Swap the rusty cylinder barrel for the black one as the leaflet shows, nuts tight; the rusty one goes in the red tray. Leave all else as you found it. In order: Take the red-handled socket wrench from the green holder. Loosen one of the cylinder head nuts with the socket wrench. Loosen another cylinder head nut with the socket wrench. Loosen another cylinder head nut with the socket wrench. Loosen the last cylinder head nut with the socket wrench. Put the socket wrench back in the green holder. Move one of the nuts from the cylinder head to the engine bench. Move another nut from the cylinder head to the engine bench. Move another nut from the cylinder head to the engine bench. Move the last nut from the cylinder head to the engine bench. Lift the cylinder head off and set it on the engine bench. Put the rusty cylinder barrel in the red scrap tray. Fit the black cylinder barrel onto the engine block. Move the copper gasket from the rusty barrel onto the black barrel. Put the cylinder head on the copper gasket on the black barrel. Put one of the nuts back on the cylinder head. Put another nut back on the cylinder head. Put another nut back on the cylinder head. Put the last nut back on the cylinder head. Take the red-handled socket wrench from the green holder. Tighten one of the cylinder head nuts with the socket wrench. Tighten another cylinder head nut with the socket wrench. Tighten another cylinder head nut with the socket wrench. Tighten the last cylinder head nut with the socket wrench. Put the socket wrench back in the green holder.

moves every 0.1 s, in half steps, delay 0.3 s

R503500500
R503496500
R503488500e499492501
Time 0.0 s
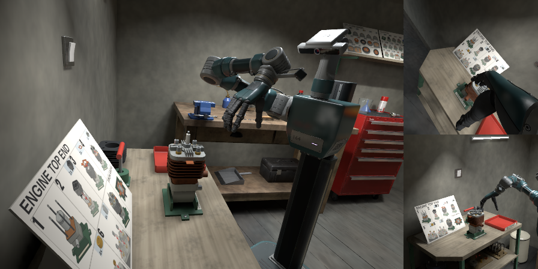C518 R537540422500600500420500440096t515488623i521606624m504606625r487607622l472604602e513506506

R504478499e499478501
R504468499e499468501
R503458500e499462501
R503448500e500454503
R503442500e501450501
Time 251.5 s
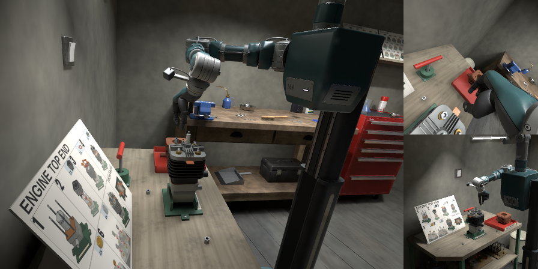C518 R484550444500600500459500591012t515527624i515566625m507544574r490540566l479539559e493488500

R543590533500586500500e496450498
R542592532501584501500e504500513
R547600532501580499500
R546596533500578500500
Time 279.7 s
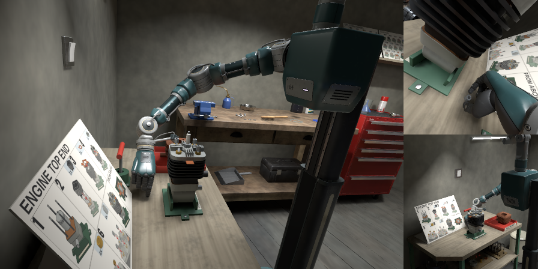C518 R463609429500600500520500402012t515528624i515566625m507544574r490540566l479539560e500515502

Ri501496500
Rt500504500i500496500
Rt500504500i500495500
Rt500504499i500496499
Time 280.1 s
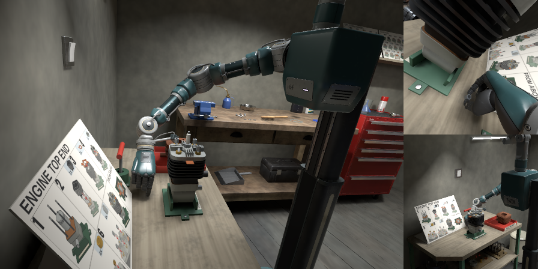C518 R463609429500600500520500402004t515533624i516561625m507544574r490540566l479539560e500515502

Rt501509497i502491497m500500498r500500497l500500498
Rt501514495i502487495m500500497
R503500497t501513495i502487495m500500497l501500497
Rt501514495i502486495m500500497r500500497l501501497
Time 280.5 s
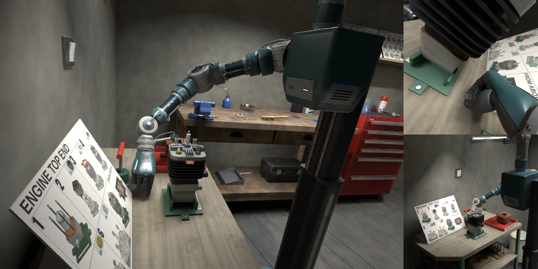C518 R463609429500600500520500402001t515535624i516559626m507544573r490540565l479539559e500515502

Rm500500497
Rm500500497r500500497l500500498
R501498499m500500497r500500497l500500498
R501486499
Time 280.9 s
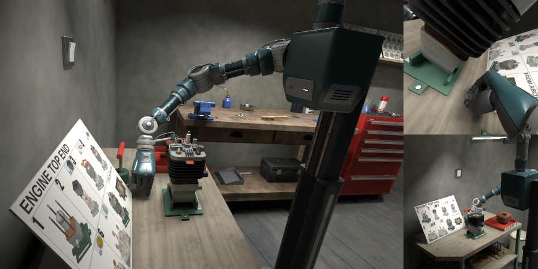C518 R463609429500600500520500402001t515536624i516558625m507544570r491540562l479540556e500515502

R503472497500498500500m500500497r499501497l500501498
R502458496500494500500
R502448493500488500500m500500497l500501498
R503430486500476500500
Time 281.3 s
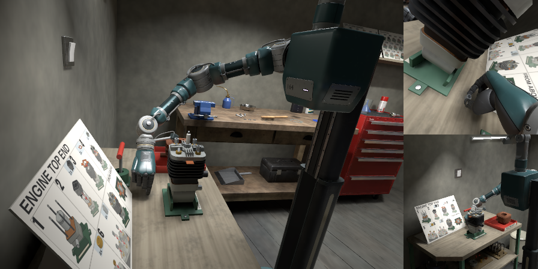C518 R463607429500600500521500402001t515536624i516558625m507544566r490540558l479540553e499513503

R503414480501466499500m500501498r500501499l500501499
R501400475501460499500
R501392475500456500500
R503390475500454500500r500502499
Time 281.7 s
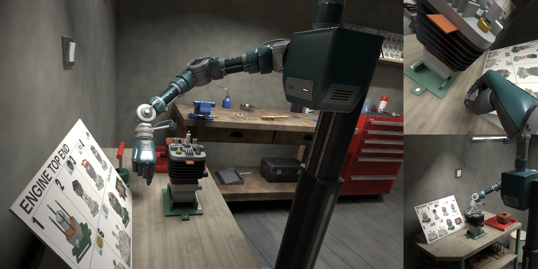C518 R463593426500600500536500407001t515536624i516558625m507545563r490541557l478541551e497506503

R508390473501452499500e482446459
R522396471501444499500
R545406468501432499500
R573430469501424499500
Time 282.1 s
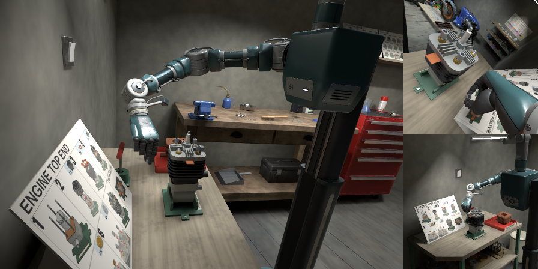C518 R464571421499600500564500423001t515536624i516558625m507546563r490543556l478542551e493495497

R590452472501420499500
R588472476501428499500
R574484482501442499500
R550502488500464500500
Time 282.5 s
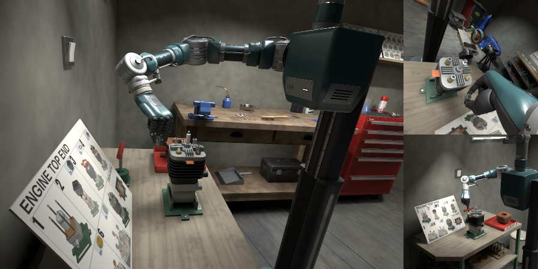C518 R474556416499600500591501459001t515536624i516558625m507546563r490543556l478542551e491488490

R528514492499480499500
R513514496
hold
hold
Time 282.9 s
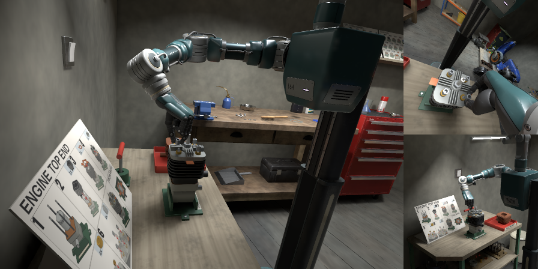C518 R487554413499600500600501494001t515536624i516558625m507546563r490543556l478542551e491486483

hold
R503502500
hold
R503504500
R501504499
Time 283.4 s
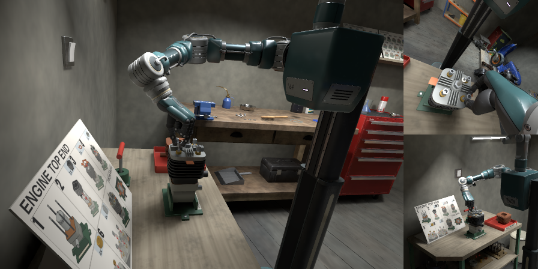C518 R488556413500600500600500496001t515536624i516558625m507546563r490543556l478542551e491487482

R501506499
R503504497
R504506499
R504506499
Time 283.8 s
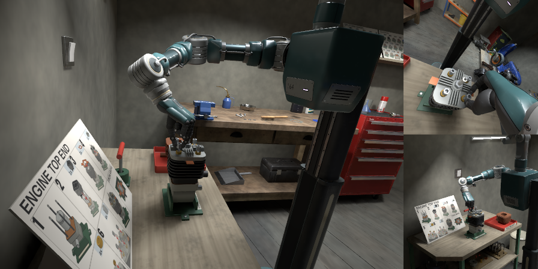C518 R487557413500600500600500496001t515536624i516558625m507546563r490543556l478542551e491488482

R503504500
hold
hold
hold
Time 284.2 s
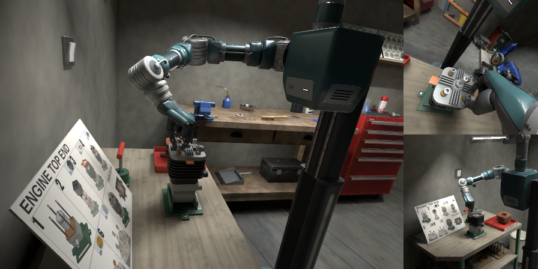C518 R488558413500600500600500496001t515536624i516558625m507546563r490543556l478542551e491489482

R501500499501522501500
R501500499501546501500
R503498500500568500500
R503500500499582501500e510490574
R504500499499590501500
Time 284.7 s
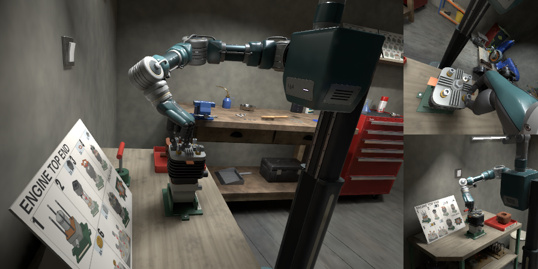C518 R488558413500600501598500481001t515536624i516558625m507546563r490543556l478542551e491489486

R504500499500588500500
R504500499500576500500
R504498499500560500500
R504498499499534501500t504514496
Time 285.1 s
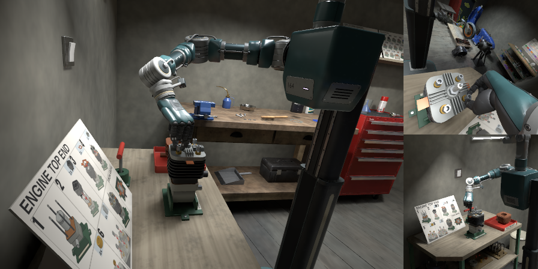C518 R487558413500600500575501434001t514536624i516558625m507546563r490543556l478542551e492486497

R504498499499514501500
R504500499500502500500
hold
hold
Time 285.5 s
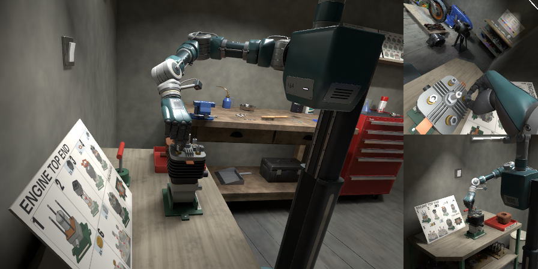C518 R487558413500600500547500412001t514535624i516558625m507546563r490543556l478542551e495483507

Rt503511497i502490497
Rt501504499i500496499
Rt500499500i500501500
Rt500499500i500501500
Rt500498500i500502500
Rt501498500i500502500
Rt501495500i499505500m500500502r500499501l500499501
Rt501495500m500498506r500499502l500500503
Rt501494500m500499504r500498506l501498505
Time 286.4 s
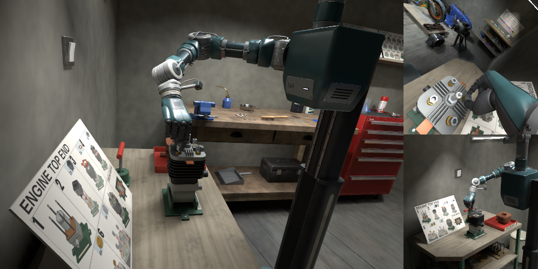C518 R488558413500600500547500412005t513533625i516560626m507546563r490543556l478542551e495483507

Rm499499506r500499504l500499503
Rt502495500m499501504r500499506l501498505
Rr500499505
Rt502495501m500500502
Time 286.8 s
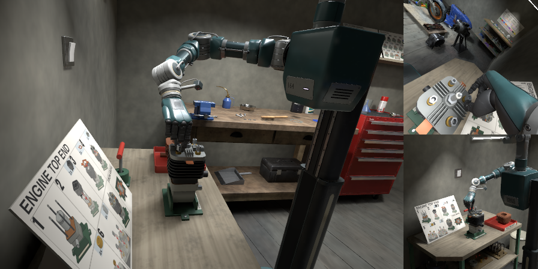C518 R488558413500600500547500412009t514531624i515565626m507544567r490542558l478541554e495483506

Rt501495501m500500502l500500501
Rm500500502r500500501l500500501
R504500499t500498501m500500502
R503492497
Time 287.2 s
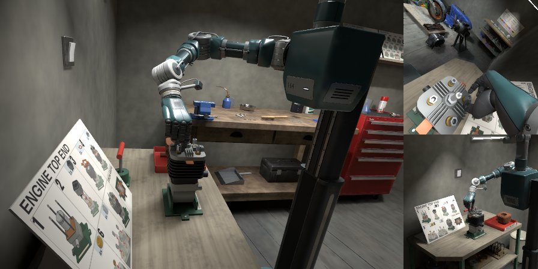C518 R488558413500600500547500412013t516527624i515565626m506544571r490540565l479539559e495483507

R501484499t500499501
R501478499t499502500m500500501
R504478499t499503500
hold
R503494497
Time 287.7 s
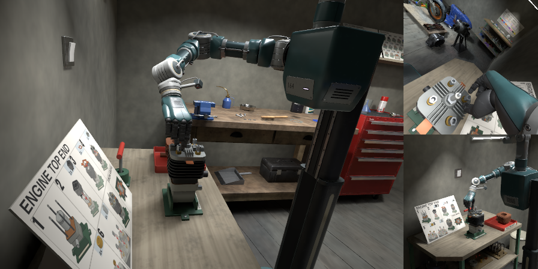C518 R488556413500600500547500412015t516525625i515565626m506544573r490540566l478539560e495481507

hold
hold
hold
Rt500496500i500506501m500500504r500500501
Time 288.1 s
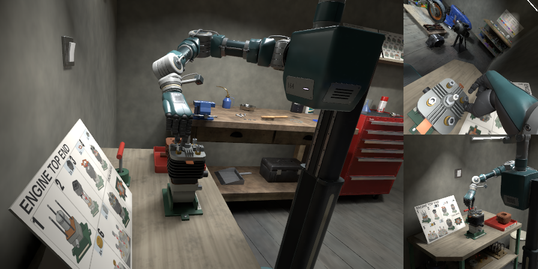C518 R488554413500600500547500412012t515528625i515565626m506544574r490540566l478539560e495480507

Rt500484502i501519502m499501520r499499514l501499504
Rt500470501i501530501m498522542r498510539l501500525
Rt501468498i504529498m496554544r495544553l497523546
Rt500476496i502521496m498553529r498567539l492558539
Ri504511497m500536508r499550516l492562516
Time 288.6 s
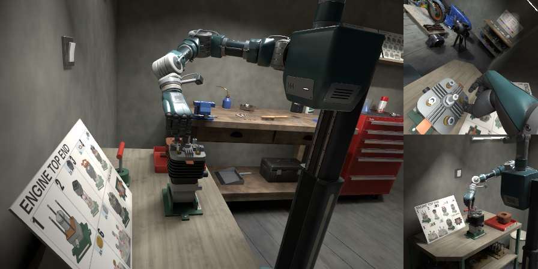C518 R488554413500600500547500412020t515523626i515573627m506543581r490539569l479539561e495481507

Ri503508498m501518500r501526500l497538498
Rr501509498l500514495
Rl501504498
R500498500500496500500t500508501i500496501m500494500r500498499l500501500
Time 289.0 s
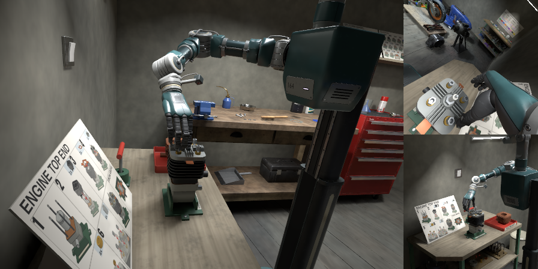C518 R488554413500600500547500412096t515489623i519603625m504599626r487600623l472595607e495481507

R492494500500486500500t500513501i500490501m500488500r500490500l500496502
R479492501500470500500t500515501i500485501m500488500r500488500l500494503
R459486503501444501500t500512500i500488500m500488500r500488500l500494503
R445484506501422501500t500512500i500489500m500488500r500488500l500494503
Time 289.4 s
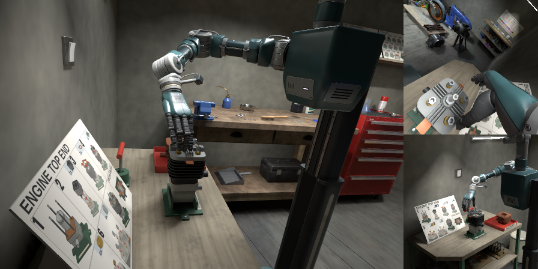C518 R488554413500600500548500412096t515490624i521605625m504605625r488605622l472602604e495481507

R439484509500410500500t500513500i500489500m500488500r500488500l500493503
R439486511501406499500t500513500i500489500m500488500r500488500l500490502
R445492514501404499500t500504500i500489500m500489500r500488500l500489501
R452498516501404501500t500502500i500495500m500495500r500495500l500489500
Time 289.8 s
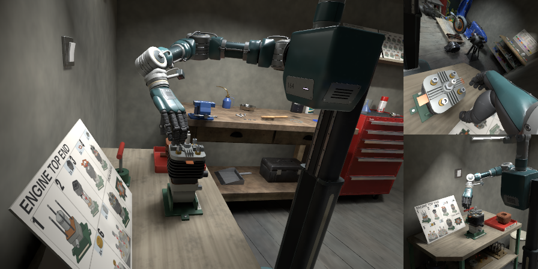C518 R478551415499600500581501441062t515509624i521586626m504586625r488587622l472593608e492485493

R460506519501404501500t500502500i500496500m500497500r500496500l500496500
R464510520501404501500l500496500
R468516522503404500500t501500500l500497500
R471520522504402502500t501505499i500496499m500498499
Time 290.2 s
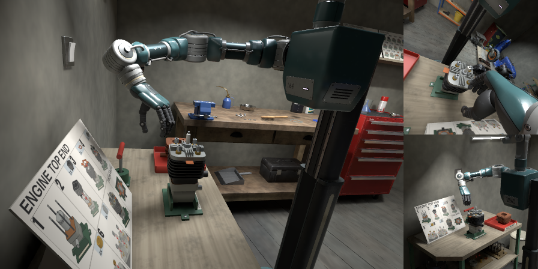C518 R466550418500600499600500506043t515517624i521575626m504575625r488576622l472579609e491486472

R473522523503402503500t500501500i501500500m500499500
R474522525501402501500i500501500
R473522526501404501500
R473522523501404501500
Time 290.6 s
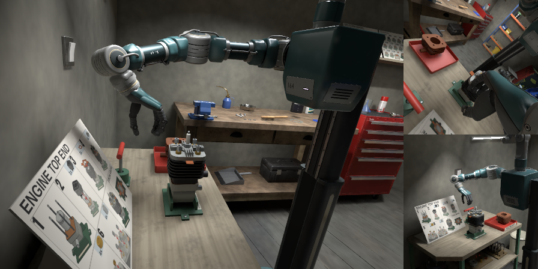C518 R460553422501600499579499561039t515519624i521573625m504573625r488574622l472576609e492486463

R474522522501404501500e497472531
R474522522500404500500e495472538
R475522524501404499500e496474548
R475522524501406499500e497478555
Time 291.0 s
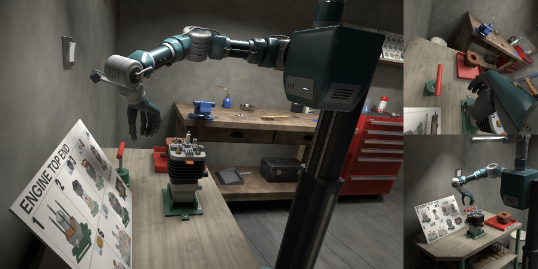C518 R453559427500600500513500599038t515520624i521573625m504573625r488574622l472576609e492481468

R477524522500406500500e500478564
R476524521499404499500e503484572
R476522521499404499500e505502586
R477522522500406500500e511520601
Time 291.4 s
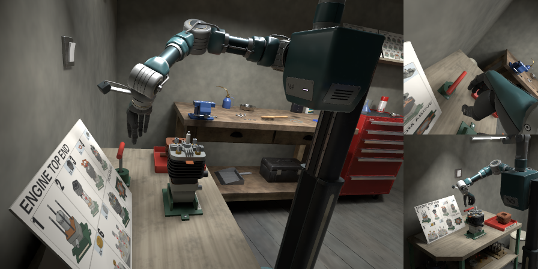C518 R447564432500600501447500585038t515520624i521574625m504573625r488574622l472576609e491476479

R477522522499406501500e516530604
R474524522497406500500e521524594
R476524521499408499500e522530581
R477520519499416501500e521526566
